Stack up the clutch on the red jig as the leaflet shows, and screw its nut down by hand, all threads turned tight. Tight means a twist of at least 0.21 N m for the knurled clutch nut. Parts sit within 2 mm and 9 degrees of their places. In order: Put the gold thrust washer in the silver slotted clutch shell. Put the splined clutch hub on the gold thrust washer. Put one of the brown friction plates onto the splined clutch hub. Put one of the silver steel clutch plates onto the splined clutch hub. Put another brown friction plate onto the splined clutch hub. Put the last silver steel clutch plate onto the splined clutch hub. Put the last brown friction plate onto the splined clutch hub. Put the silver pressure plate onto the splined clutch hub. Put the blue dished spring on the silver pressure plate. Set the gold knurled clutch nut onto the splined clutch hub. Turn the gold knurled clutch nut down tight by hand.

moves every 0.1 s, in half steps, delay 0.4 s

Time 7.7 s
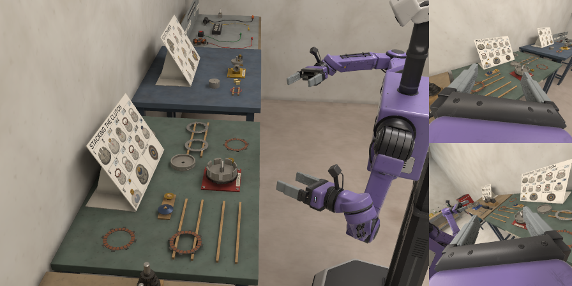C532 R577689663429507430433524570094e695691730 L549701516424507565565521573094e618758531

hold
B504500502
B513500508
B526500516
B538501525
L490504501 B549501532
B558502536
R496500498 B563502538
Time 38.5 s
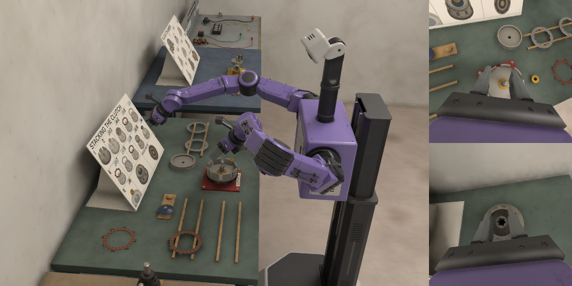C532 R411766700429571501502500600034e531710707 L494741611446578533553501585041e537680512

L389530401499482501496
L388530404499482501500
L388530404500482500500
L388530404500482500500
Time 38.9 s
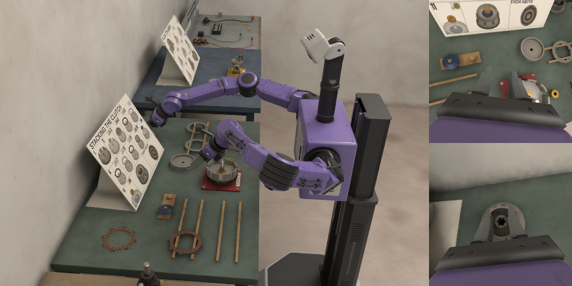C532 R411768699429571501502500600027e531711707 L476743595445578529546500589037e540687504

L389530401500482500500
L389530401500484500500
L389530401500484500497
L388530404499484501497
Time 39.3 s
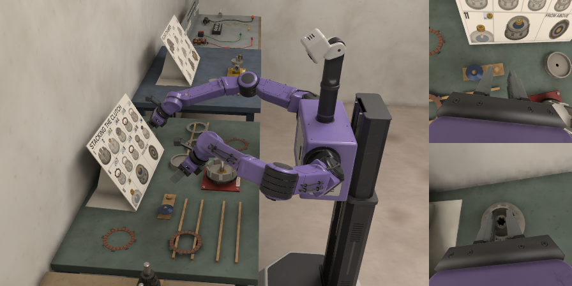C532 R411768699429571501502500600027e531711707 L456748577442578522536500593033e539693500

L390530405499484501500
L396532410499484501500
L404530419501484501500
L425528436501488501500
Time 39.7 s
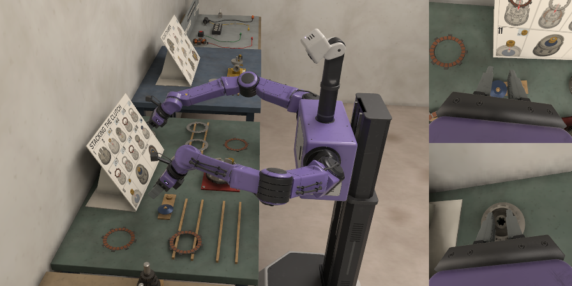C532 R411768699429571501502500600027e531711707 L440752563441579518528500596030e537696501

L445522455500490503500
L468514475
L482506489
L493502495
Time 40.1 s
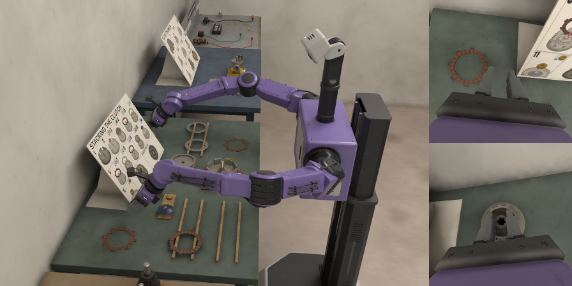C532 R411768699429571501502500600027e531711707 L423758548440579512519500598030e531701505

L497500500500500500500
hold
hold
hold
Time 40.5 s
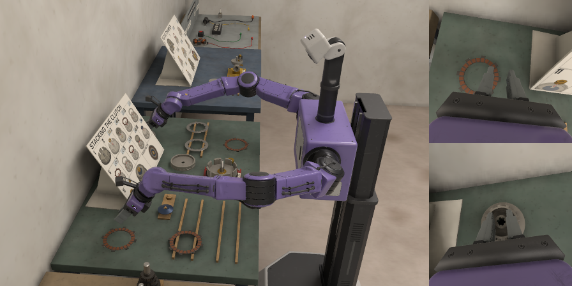C532 R411768699429571501502500600027e531711707 L416761541439579509515500599030e528704508

R500474500
R503444497500498500500
R512404492500496500500
R527380482500494500500
R547374469
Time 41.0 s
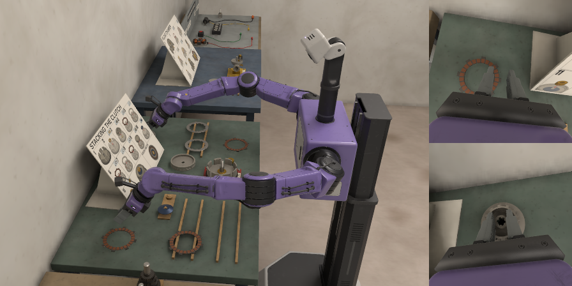C532 R411768699429571501502500600027e531711707 L416761541439579509515500599030e527704509

R564384454500494500500
R584406441500494500500
R598426432500494500500
R610448425500494500500
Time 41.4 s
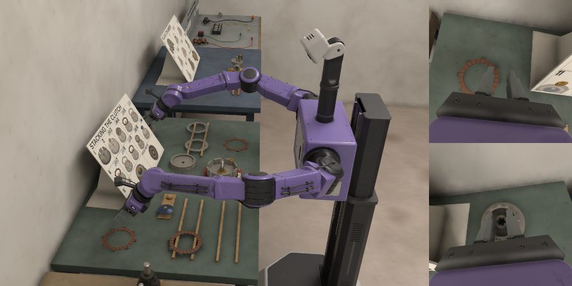C532 R412756698429571500500500600027e534705709 L415761541439579509515500599030e527704509

R617462421500494500500
R620472418499494499500
R619476417499494499500
R617478415500494497500
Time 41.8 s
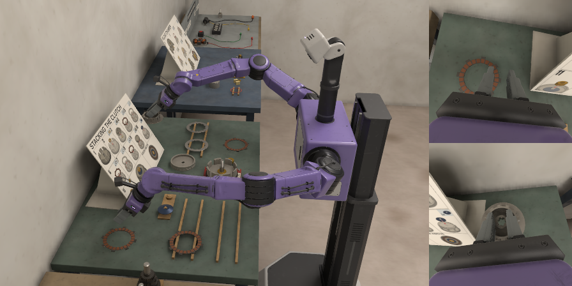C532 R424739690429570498497500600027e543692715 L415761541439579509515500599030e527704509

R616480414500494497500e552462507
R616482411499494499500
R613486408500494500500
R609492403500494500500
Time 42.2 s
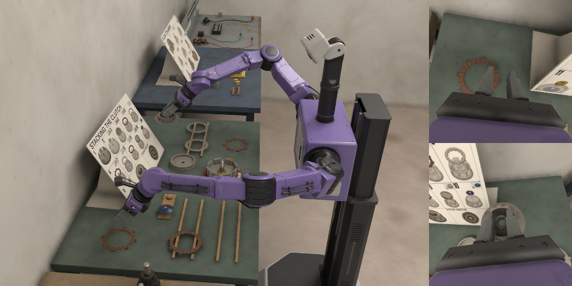C532 R443734677429570496494500600027e554684721 L415761541439579509515500599030e527704509

R607498400500494500500
R601502394500494500500
R599508391499494499500
R598514390500494497500
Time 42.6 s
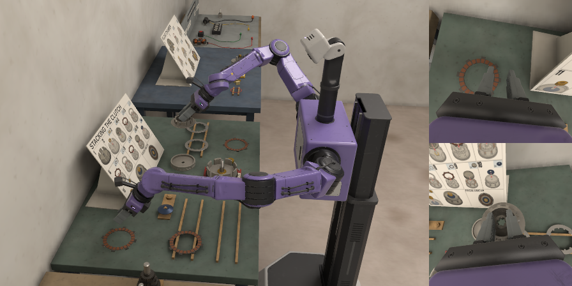C532 R462731663429570493491500600027e562679722 L415761541439579509515500599030e527704509

R595524392500494497500
R588534401500494500500
R579540414500494500500
R561540436
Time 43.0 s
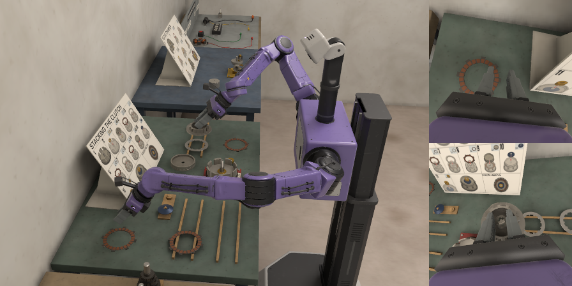C532 R480731645429570491487500599027e564672717 L415761541439579509515500599030e527704509

R544534456
R526524475
R513514488
hold
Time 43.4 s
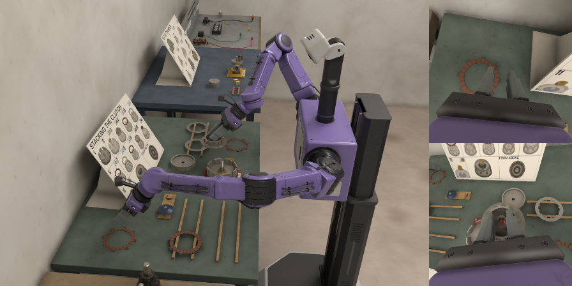C532 R493735631430571489485500599027e562667709 L415761541439579509515500599030e527704509

hold
hold
hold
hold
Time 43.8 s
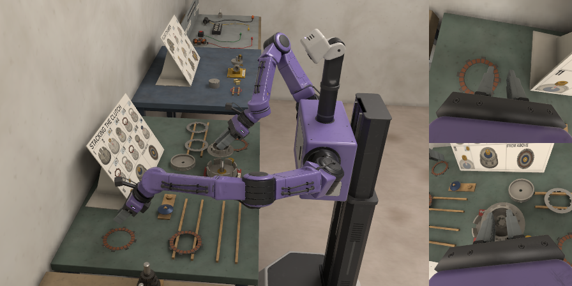C532 R499740625430571488484500599027e559666704 L415761541439579509515500599030e527704509

hold
R504502483500498500500
R506506468
R507510451499498501500
R506512447
R505510458
R505508472
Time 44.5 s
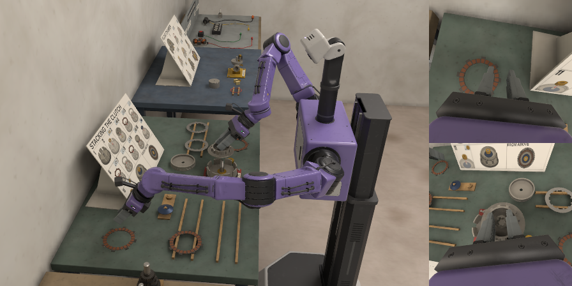C532 R499740624430571488483500599027e558666704 L415761541439579509515500599030e527704509

R504508486
R502508493
R500514494
R500522497
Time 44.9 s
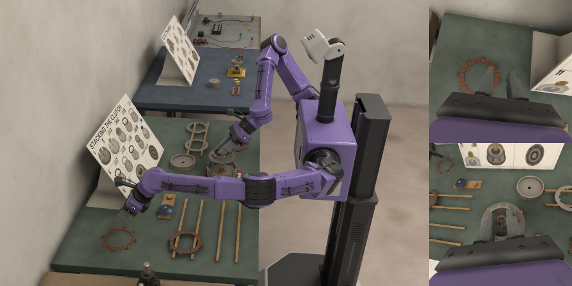C532 R500742616430570487483500598027e554665696 L415761541439579509515500599030e527704509

R501530499
R501534501e488502484
R501530501
R500524500
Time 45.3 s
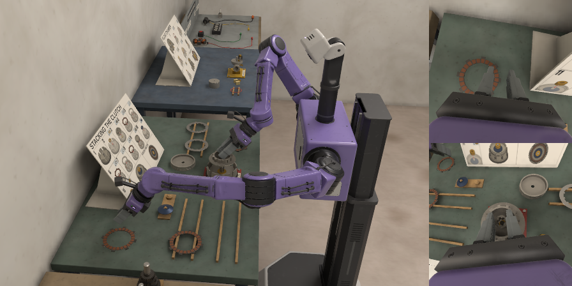C532 R500744614430570487483501598027e553665694 L415761541439579509515500599030e527704509

R501518499
hold
hold
hold
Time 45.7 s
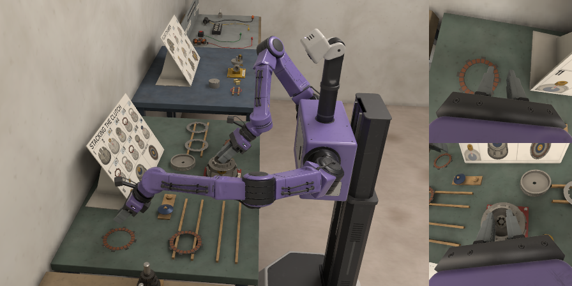C532 R500750614430570487483501598027e550666691 L415761541439579509515500599030e527704509

R501500501
hold
hold
hold
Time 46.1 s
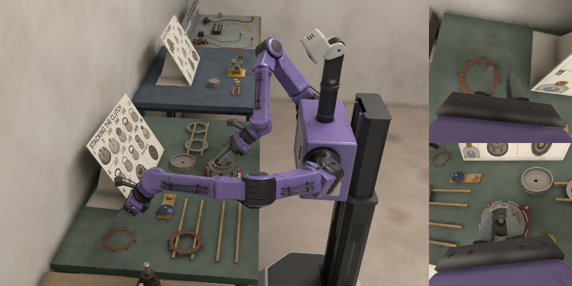C532 R500751614430570487483501598027e549666690 L415761541439579509515500599030e527704509

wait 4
R500500500
R500504500
R500508500
R500512500
R500514500
R500514500
R500514500
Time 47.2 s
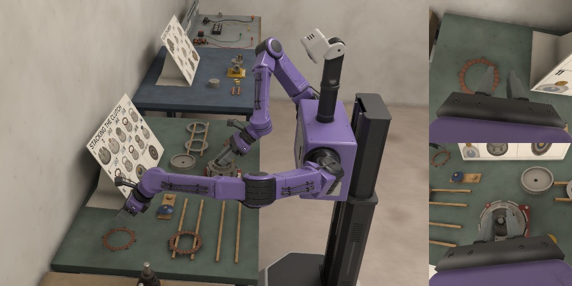C532 R500752614430570487483501598027e549666690 L415761541439579509515500599030e527704509

R500514500
R500514500
R500514500
hold
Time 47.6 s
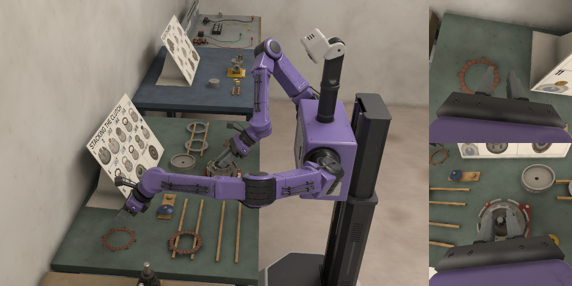C532 R500754614430570487483501598027e548667689 L416761541439579509515500599030e527704509

hold
hold
hold
R500500500501500501510
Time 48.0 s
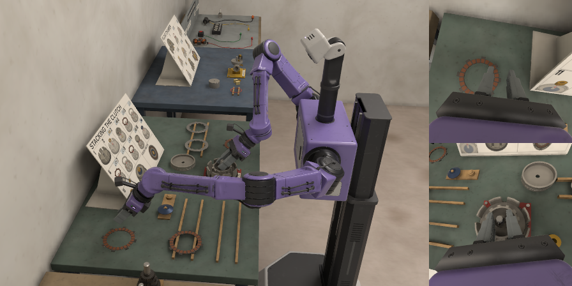C532 R500757614430570487483501598027e547668688 L416761541439579509515500599030e527704509

R500500500501500501506
hold
hold
hold
hold
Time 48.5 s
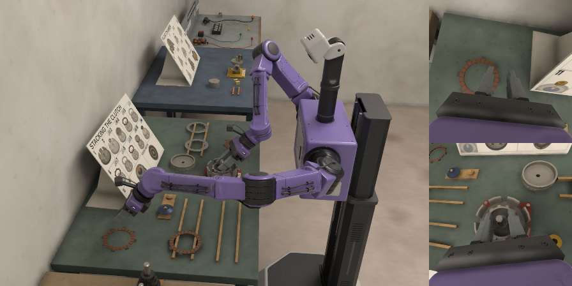C532 R500757614430570487483500598036e546668688 L415761541439579509515500599030e527704509

R503474500
R501444501500498500500
R502406506500492497500
R502388520502486496500
R494398551503476495500
R483428584505470493500
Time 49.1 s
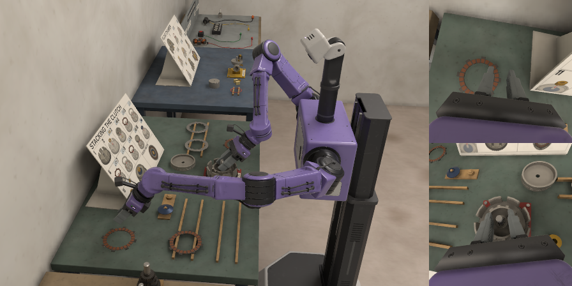C532 R500757614430570488483500598033e547668688 L415761541439579509515500599030e527704509

R469472607503466492500
R459506619503466492500
R461528625505468493500
R471538630505470493500
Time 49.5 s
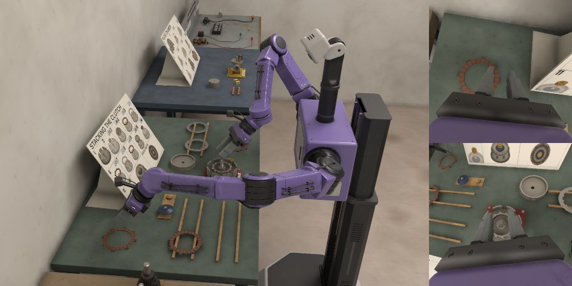C532 R500741617432571484476499597033e556665700 L416761541439579509515500599030e527704509

R487538634505472493500
R503540636505472493497
R520540634505472493497
R533542631505472493500
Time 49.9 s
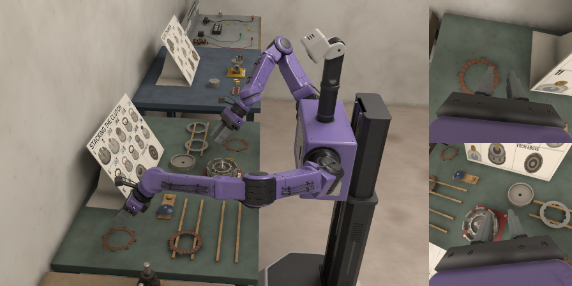C532 R494739635439575473458499591033e565677723 L415761542439579509515500599030e527704509

R548546623505472493500
R557552615505472493500e599676527
R563558602505472493500e589664504
R563560589506474492500e583632491
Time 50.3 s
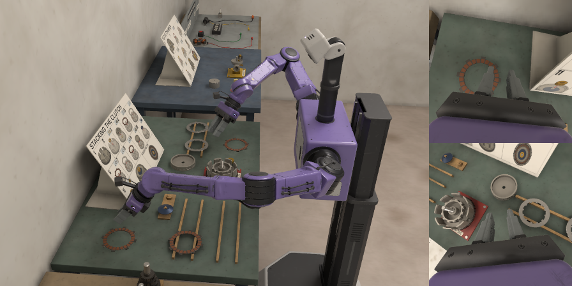C532 R494746660448578464443499582030e583702742 L415761542439579509515500599030e527704509

R549554571506478495500e565586486
R532542552506484495500e540548488
R517526531504490496500
R507514517
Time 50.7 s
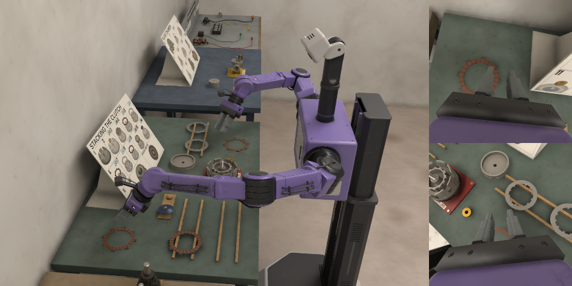C532 R501753677455579458431500573030e595724745 L416760542439579509515500599030e527704509

hold
hold
hold
hold
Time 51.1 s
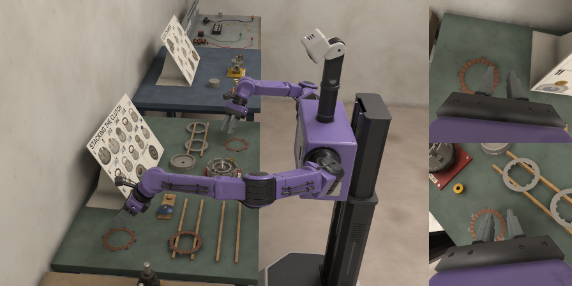C532 R508760686462581456424500565030e604736743 L416761541439579509515500599030e527704509

R500514500
R499528501
R500540503
R500544503
R500538503501498499500
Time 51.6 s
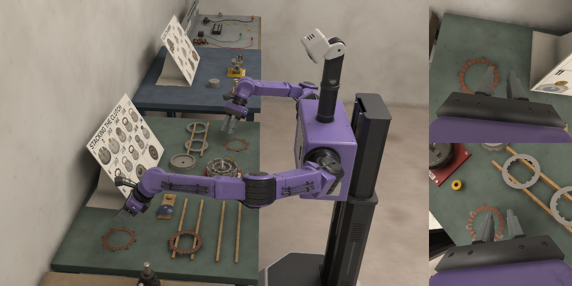C532 R508761687463582456424500564030e604736743 L416761541439579509515500599030e527704509

R500530500
R500520500
R500514500500500500500
R500508500
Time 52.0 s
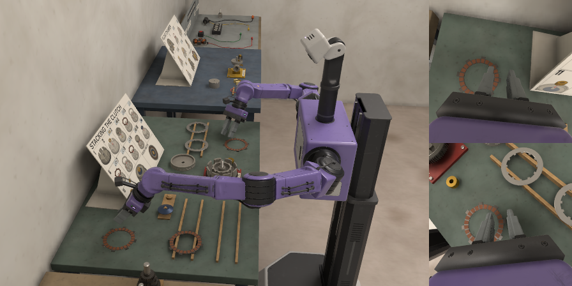C532 R508766688463582456424500564030e605737742 L416761541439579509515500599030e527704509

R500506500
hold
hold
R500502500500500500479
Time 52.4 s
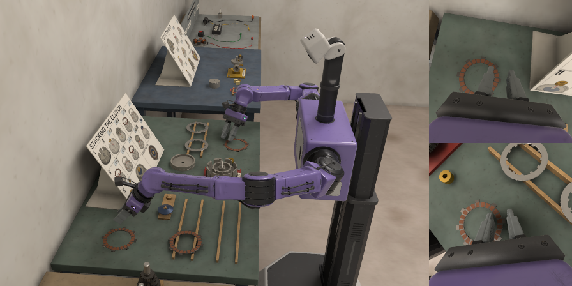C532 R508770688464582456423500564030e605737742 L415761541439579509515500599030e527704509

hold
hold
hold
hold
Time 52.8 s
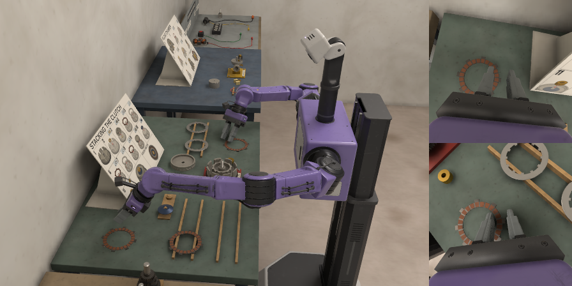C532 R508771688463582456423500564030e605737742 L416761541439579509515500599030e527704509

hold
R501478499500502500500
R499452496
R497416484500504500500
R491396468500506500500
R485394444500508500500
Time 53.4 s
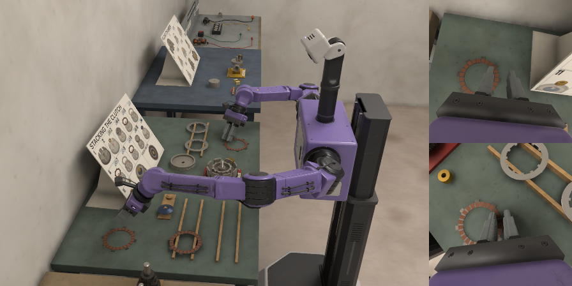C532 R508771688463582456423500564018e605737742 L416761541439579509515500599030e527704509

R481404421500508500500
R476424401500508500500
R474444386500508500500
R471462376499508501500
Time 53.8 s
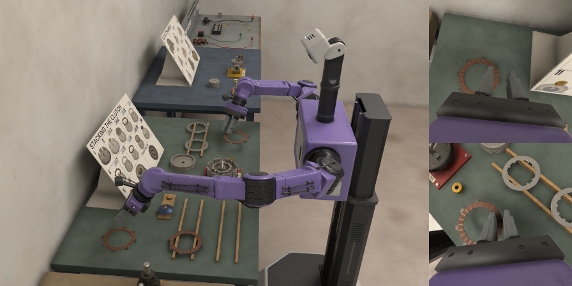C532 R507758685462582457425500566018e602734743 L416761542439579509515500599030e527704509

R470474372499506501500
R470482369497506503500
R470486369499506501500
R469490368497506500500
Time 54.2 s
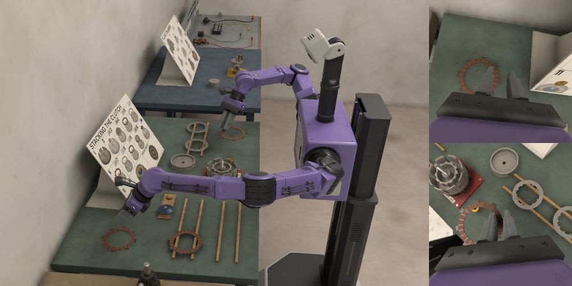C532 R503746669461583460428500570018e590715745 L416761542439579509515500599030e527704509

R470496369497506500500
R472502375496506501500
R476506388497506503500
R481508415
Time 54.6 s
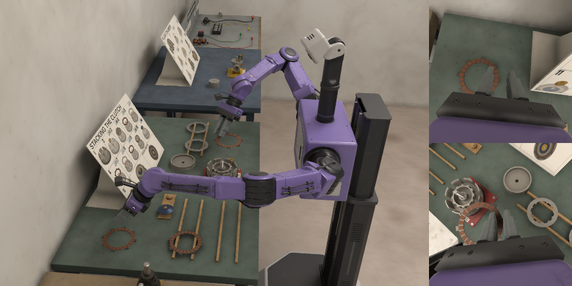C532 R498743648459583462431499573018e575692737 L415761541439579509515500599030e527704509

R487510440499504501500
R491508465
R495504483
hold
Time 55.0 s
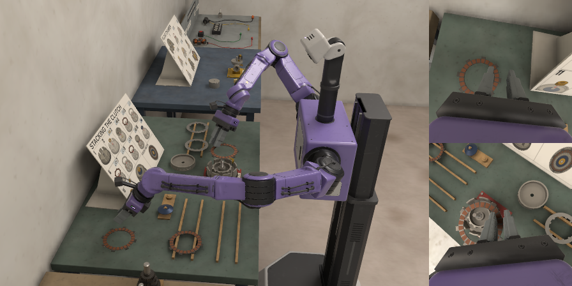C532 R494743629457583463434500575018e560680722 L415761541439579509515500599030e527704509

R500500497
hold
hold
R501512499501500501500
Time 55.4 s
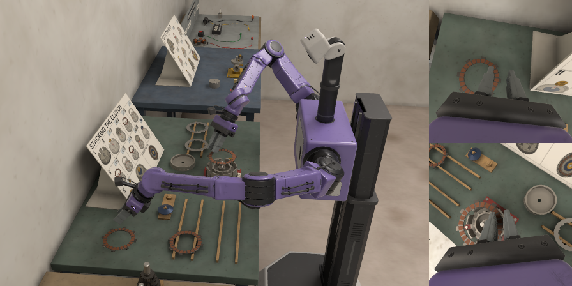C532 R492744623457582463435500576018e554677715 L415761541439579509515500599030e527704509

R503524500504500504500
R503536500505502506500
R501540501505502506500
R501542501504502504500
R501538501
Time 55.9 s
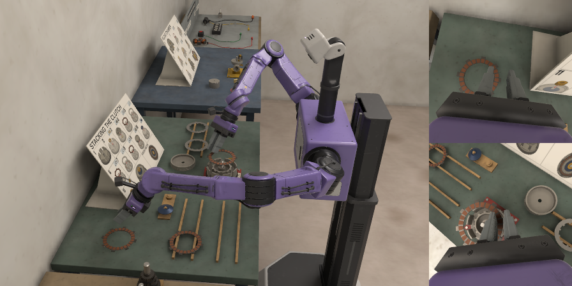C532 R493745622456582464435499576018e554677714 L415761541439579509515500599030e527704509

R501528501
R500518500
R500510500
R500508500
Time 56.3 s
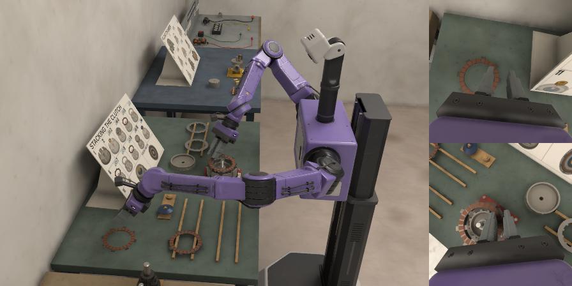C532 R493752622453582466436495577018e552677712 L416761541439579509515500599030e527704509

hold
R500502500500500500510
R500500500500500500509
hold
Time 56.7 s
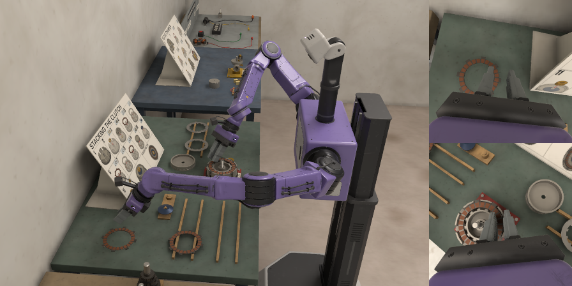C532 R493755622453582467436495577018e551677711 L415761541439579509515500599030e527704509

hold
hold
hold
R501476501
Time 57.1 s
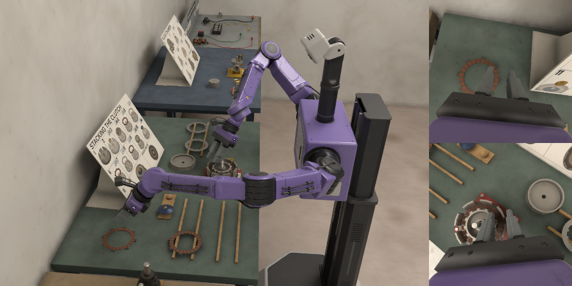C532 R493755622453582466436495577027e550678711 L415761541439579509515500599030e527704509

R500452506500502500500
R489438533499510501500
R479444567499518501500
R465472600497526500500
R460498621496532501500
R457520629496534501500
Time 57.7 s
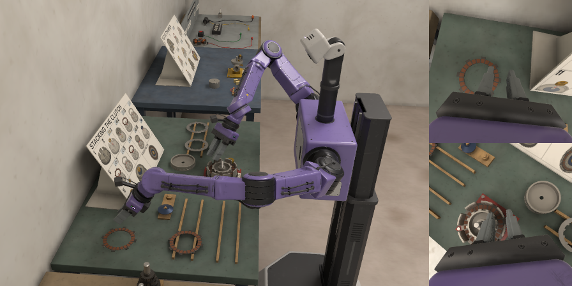C532 R493751623453582467436495577027e552677712 L415761541439579509515500599030e527704509

R456528632497534503503
R458534633499536501500
R458534633497536503500
R456536635497536503500
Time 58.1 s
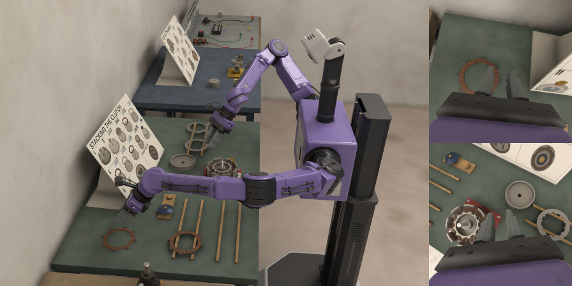C532 R487746639448581472448496585027e559678720 L416761541439579509515500599030e527704509

R458536633497536503500
R461534625497534500500
R466530613497530500500
R473524588499522501500
